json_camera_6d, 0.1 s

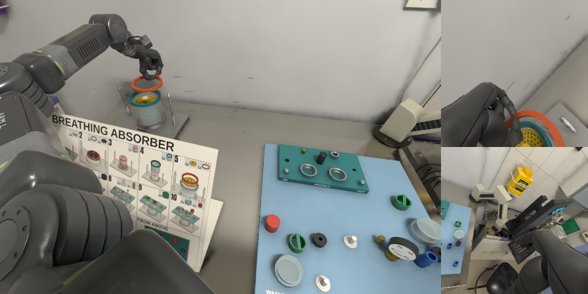R 537 87 9, 0 70 71, 66 -53 53, 96, tips 15 -12 123, 21 106 124, 4 106 125, -13 107 122, -28 104 102. L -237 -249 760, 2 68 74, -42 67 -61, 0, tips 18 -36 106, 19 -54 108, 6 -45 62, -10 -42 56, -22 -42 50. Base. Head 41 45. Camera 551, 0 -70 -71
{"right": {"position": [0.537, 0.087, 0.009], "rotation": [-0.752, -0.468, 0.465, 0.659, -0.534, 0.529], "gripper": 0.096, "thumb": [0.015, -0.012, 0.123], "index": [0.021, 0.106, 0.124], "middle": [0.004, 0.106, 0.125], "ring": [-0.013, 0.107, 0.122], "little": [-0.028, 0.104, 0.102]}, "left": {"position": [-0.237, -0.249, 0.760], "rotation": [0.908, 0.297, -0.294, -0.418, 0.673, -0.610], "gripper": 0.000, "thumb": [0.018, -0.036, 0.106], "index": [0.019, -0.054, 0.108], "middle": [0.006, -0.045, 0.062], "ring": [-0.010, -0.042, 0.056], "little": [-0.022, -0.042, 0.050]}, "base": [0.000, 0.000, 0.000], "head": [0.720, 0.787]}

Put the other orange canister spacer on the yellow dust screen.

{"right": {"position": [0.537, 0.087, 0.009], "rotation": [-0.752, -0.468, 0.464, 0.659, -0.534, 0.530], "gripper": 0.096, "thumb": [0.015, -0.012, 0.123], "index": [0.021, 0.106, 0.124], "middle": [0.004, 0.106, 0.125], "ring": [-0.013, 0.107, 0.122], "little": [-0.028, 0.104, 0.102]}, "left": {"position": [-0.261, -0.253, 0.786], "rotation": [0.926, 0.271, -0.264, -0.378, 0.691, -0.616], "gripper": 0.000, "thumb": [0.019, -0.047, 0.101], "index": [0.021, -0.044, 0.101], "middle": [0.006, -0.044, 0.063], "ring": [-0.011, -0.042, 0.056], "little": [-0.021, -0.041, 0.051]}, "base": [0.000, 0.000, 0.000], "head": [0.719, 0.787]}
